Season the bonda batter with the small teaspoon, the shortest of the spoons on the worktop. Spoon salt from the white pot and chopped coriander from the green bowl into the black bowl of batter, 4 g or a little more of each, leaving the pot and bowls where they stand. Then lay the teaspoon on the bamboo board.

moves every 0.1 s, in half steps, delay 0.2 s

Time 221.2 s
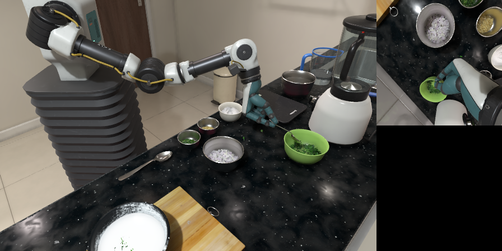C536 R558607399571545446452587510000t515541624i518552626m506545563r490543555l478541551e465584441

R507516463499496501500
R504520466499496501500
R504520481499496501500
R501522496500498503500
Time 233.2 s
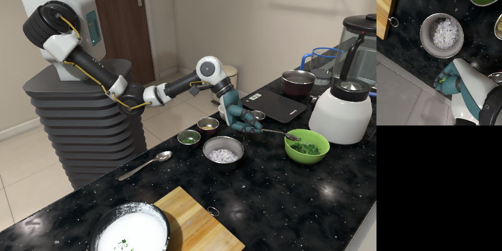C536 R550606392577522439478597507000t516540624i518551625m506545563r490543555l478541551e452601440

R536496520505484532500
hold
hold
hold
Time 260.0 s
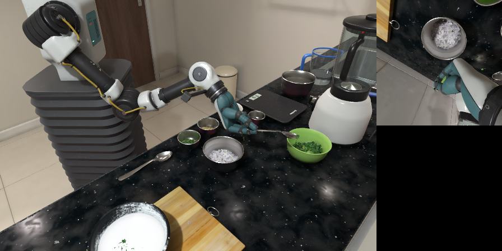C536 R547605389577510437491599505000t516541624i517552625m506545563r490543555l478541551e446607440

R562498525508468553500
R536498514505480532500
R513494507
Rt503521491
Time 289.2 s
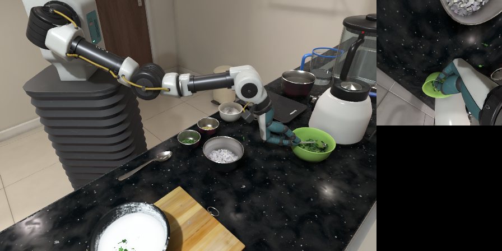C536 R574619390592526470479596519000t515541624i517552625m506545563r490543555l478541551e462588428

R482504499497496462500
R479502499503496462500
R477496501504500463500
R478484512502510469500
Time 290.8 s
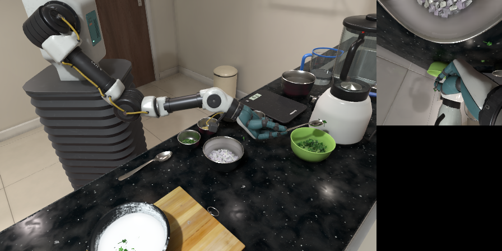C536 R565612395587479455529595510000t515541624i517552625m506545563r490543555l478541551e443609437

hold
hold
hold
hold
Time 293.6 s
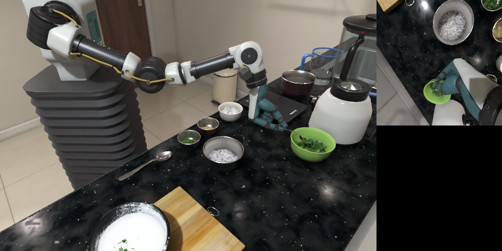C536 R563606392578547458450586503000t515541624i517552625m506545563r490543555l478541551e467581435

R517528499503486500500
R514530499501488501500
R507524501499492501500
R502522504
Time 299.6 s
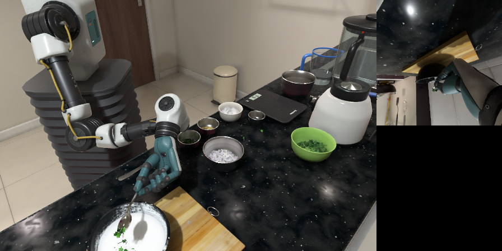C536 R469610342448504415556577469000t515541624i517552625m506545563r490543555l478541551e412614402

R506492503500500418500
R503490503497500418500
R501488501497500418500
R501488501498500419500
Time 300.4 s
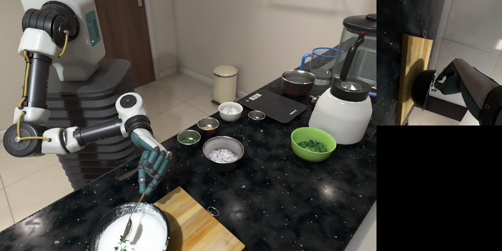C536 R472610342481548414594483469000t515541624i517552625m506545563r490543555l478541551e381601382

hold
hold
hold
hold
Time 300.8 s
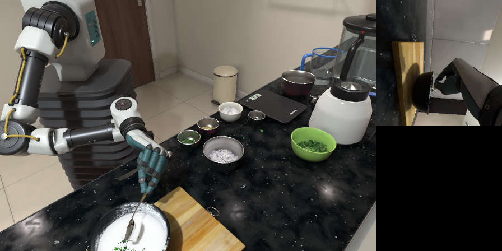C536 R473610342486549414592475470000t515541624i517552625m506545563r490543555l478541551e379599380

hold
hold
hold
hold
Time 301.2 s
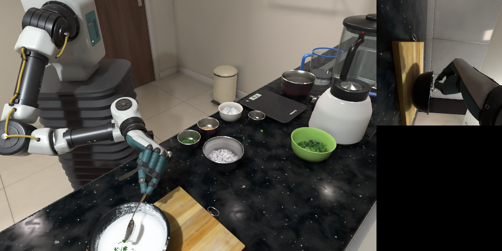C536 R473610342485549414592475470000t515541624i517552625m506545563r490543555l478541551e379599380

hold
hold
hold
R500494500501502531500
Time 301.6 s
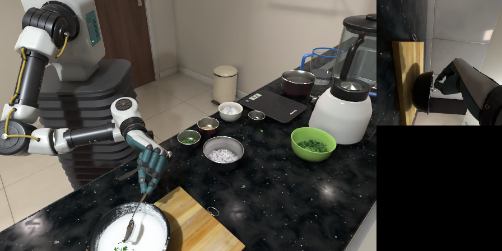C536 R473610342485549414592475470000t515541624i517552625m506545563r490543555l478541551e379599380

R500492500501502564500
R503494503502500581500
R502500504502500586500
R499502504502500592500
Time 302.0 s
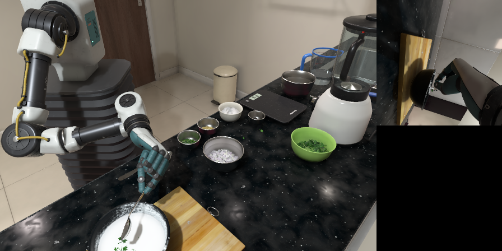C536 R472609342469541414595508469000t515541624i517552625m506545563r490543555l478541551e389606386

R496502504502500595500
R492500503502500598500
R487498502502500598500
R493494510499494598500t503521491i504478490
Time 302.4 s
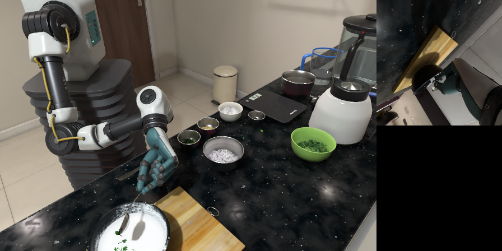C536 R470609342449515415570564469000t515541624i517552625m506545563r490543555l478541551e409613399

R509490525497484595500
R543486554494468577500
R585480584495446544500
R616476602496432519500
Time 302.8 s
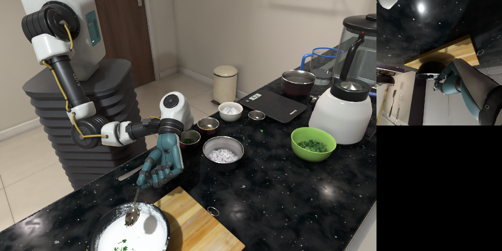C536 R476606349464481408520594473000t515541624i517552626m506545563r490543555l478541551e420616411

R628478603497426506500
R634482594499426501500
R639488585500424500500
R644494577503424503500
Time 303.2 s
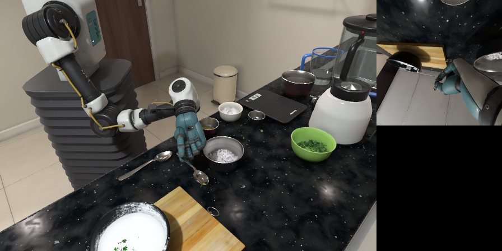C536 R500603366508479402525595482000t515541624i517552626m506545563r490543555l478541551e425619432

R646498572505424510500
R644498565508426527500
R634500553512432549500
R622498542514438565500
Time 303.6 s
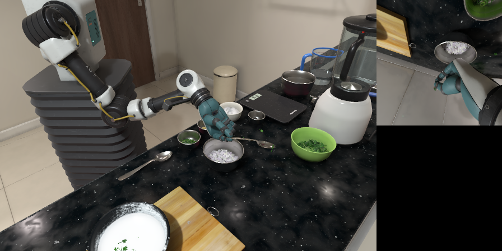C536 R531603382556486418522598498000t515541624i517552626m506545563r490543555l478541551e433616440

R607498534513446575500
R587498526510456569500
R567496519508464556500
R554496515507472548500
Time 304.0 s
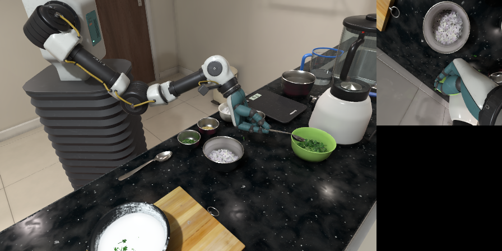C536 R555605390579524444474596505000t515541624i517552626m506545563r490543555l478541551e456598438

R537496513506480535500
R517494508
hold
hold
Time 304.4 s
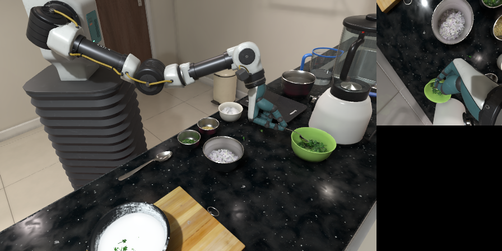C536 R563606393578546457451587503000t515541624i517552626m506545563r490543555l478541551e467581436

hold
hold
hold
hold
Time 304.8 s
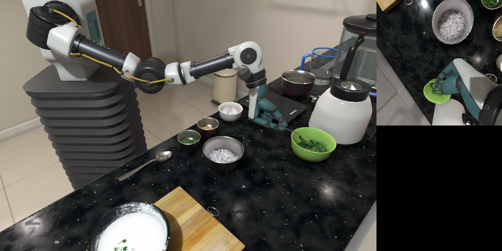C536 R563606392578546457451587503000t515541624i517552626m506545563r490543555l478541551e467581436

R497496503
Rt505521491i504478489
hold
hold
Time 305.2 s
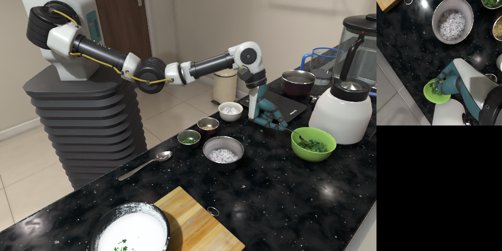C536 R563606392578545457451587503000t515541624i517552626m506545563r490543555l478541551e467582436

hold
hold
hold
hold
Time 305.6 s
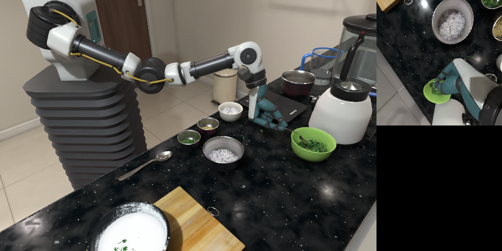C536 R563606392578545457451587503000t515541624i517552625m506545563r490543555l478541551e467582436

hold
hold
hold
R520514499496490502500
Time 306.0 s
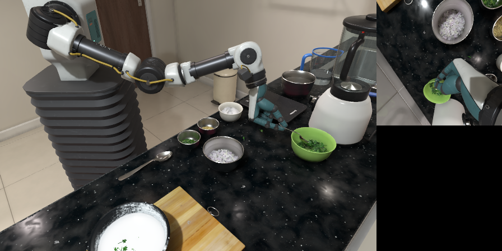C536 R563606392578545457451587503000t515541624i517552625m506545563r490543555l478541551e467582436

R537530496494484503500
R531536496496486502500
R511530500499494501500
R499528501499498504500
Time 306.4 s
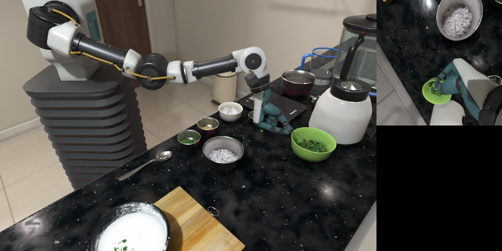C536 R569611392580546462450586497000t515541624i517552625m506545563r490543555l478541551e469577435

R494520503499500507500
R489510500498500514500
R482498499497502521500
R473492497499504518500
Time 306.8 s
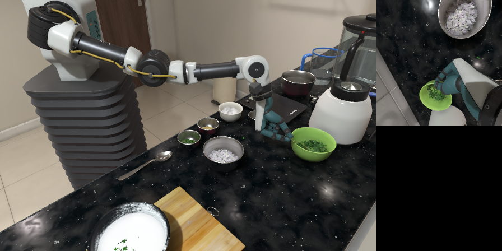C536 R568617392578550462445583496000t515541624i517552625m506545563r490543555l478541551e470574435

R469494496505504510500
R472498495505504494500
R480492498505504483500
R485474505508506480500
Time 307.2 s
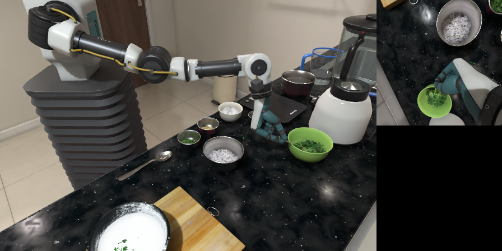C536 R563616390574555461440580499000t516541624i517552625m506545563r490543555l478541551e469576434

R489450509506510484500
R482444516494510492500
R474454519479508497500
R478472515480504498500
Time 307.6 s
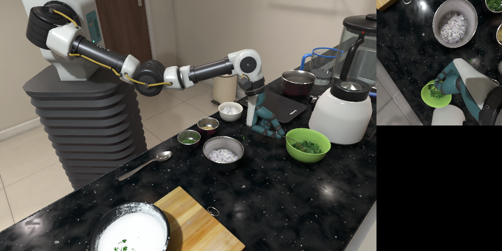C536 R560608392577547457449586502000t515541624i517552625m506545563r490543555l478541551e466583435

hold
R499494501
hold
hold
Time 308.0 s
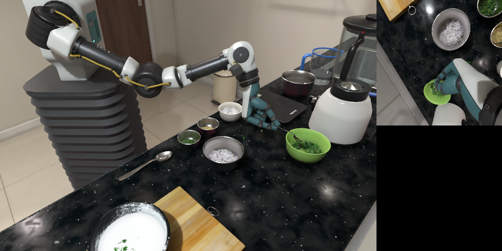C536 R558606393577543453449586497000t515541624i517552625m506545563r490543555l478541551e464587438

R504502493487496505500
R509508484475494509500
R512512478472492512500
R512512481475492512500
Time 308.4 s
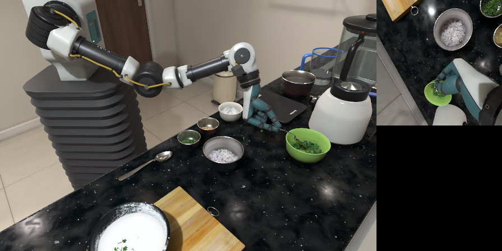C536 R560607390576542450446583487000t515541624i517552625m506545563r490543555l478541551e465585438

R509514487483496512500
R507516495492498509500
R507520501493496505500
R507522504490492499500
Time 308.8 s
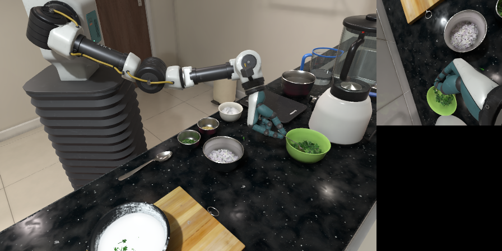C536 R562611388575542448441577477000t515541624i517552625m506545563r490543555l478541551e467581438

R509524508484486491500
R510522510480482484500
R509520514478482480500
R509516517484486479500
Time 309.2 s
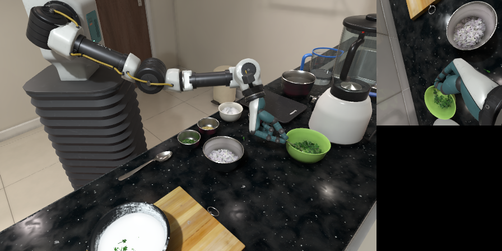C536 R564616389581533451447577465000t515541624i517552625m506545563r490543555l478541551e464586439

R508514524489492482500
R508508529494496483500
R508506532498498485500
R507506531501500484500
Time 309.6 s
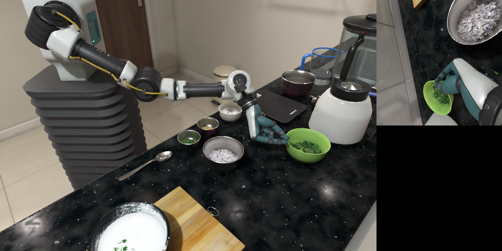C536 R567618393587519455460580455000t515541624i517552625m506545563r490543555l478541551e460592442

R507502528505502483500t506521491
R507502528509504481500
R504500525518508481500
R502500521522512479500
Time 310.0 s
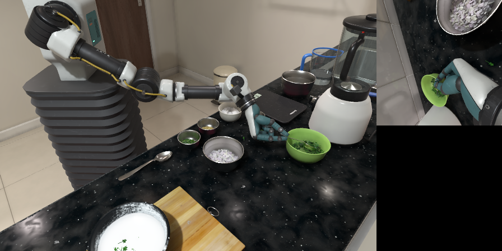C536 R569620398588510454469585458000t516541624i517552625m506545563r490543555l478541551e459593444

R498498517525514479500
R495498514528512479500
R495500512529510478500
R495500509527510476500
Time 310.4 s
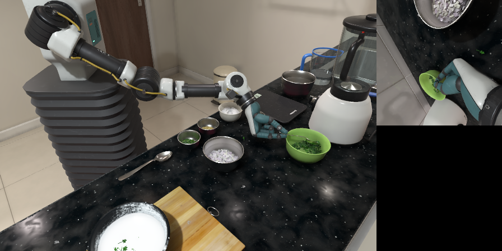C536 R569620402585506448478595476000t516541624i517552625m506545563r490543555l478541551e458594446

R493500507526510475500
R492500506526508475500
R493500505526506475500
R492496503524506474500
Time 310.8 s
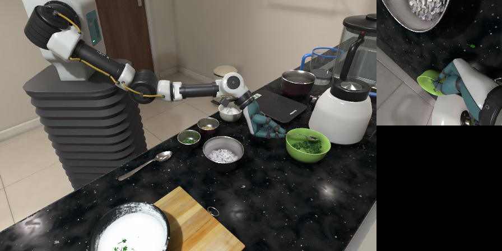C536 R568621403582502443494600496000t516541624i517552625m506545563r490543555l478541551e455598446

R486494501520504470500
R480490495513502466500
R478480482506494467500
R479470470500486473500
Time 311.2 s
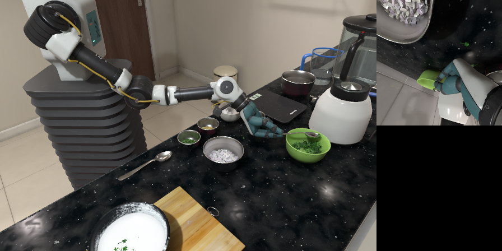C536 R566620402580494440515598510000t516541624i517552625m506545563r490543555l478541551e449604445

R481460458495478479500
R483458457490474485500
R489470471490482490500
hold
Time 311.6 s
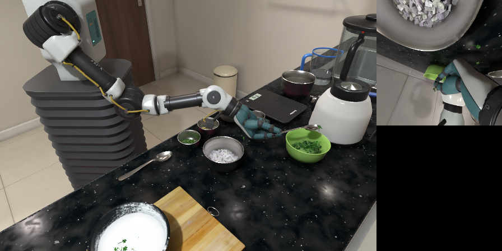C536 R562613395585481452528595511000t516541624i517552625m506545563r490543555l478541551e441611438

hold
R499496504500500500500
hold
hold
